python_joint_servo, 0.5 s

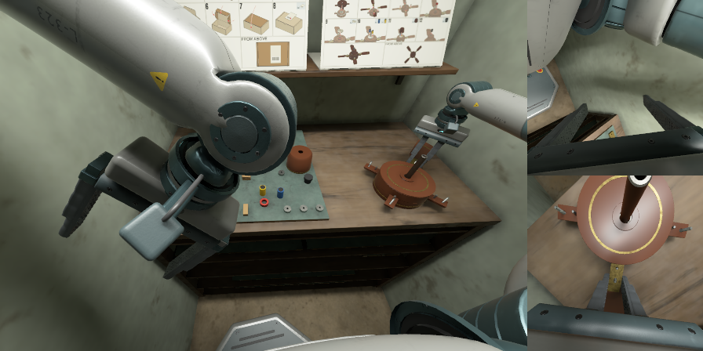R joints 85 75 -88 74 -91 87 -127, 549 -691 55, 0 0 -100, 82 57 0, 28. L joints 130 4 -96 136 -40 102 -79, 276 147 290, 2 71 -70, 30 67 68, 128. Torso joints 710. Base. Camera 133 -19 555, 67 -13 -73, -19 -98 0
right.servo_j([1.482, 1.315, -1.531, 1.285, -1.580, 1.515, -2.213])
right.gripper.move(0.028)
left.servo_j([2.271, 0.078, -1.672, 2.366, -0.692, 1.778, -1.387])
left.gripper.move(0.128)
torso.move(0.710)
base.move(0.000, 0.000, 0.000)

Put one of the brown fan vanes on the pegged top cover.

right.servo_j([1.481, 1.313, -1.533, 1.286, -1.587, 1.515, -2.208])
right.gripper.move(0.039)
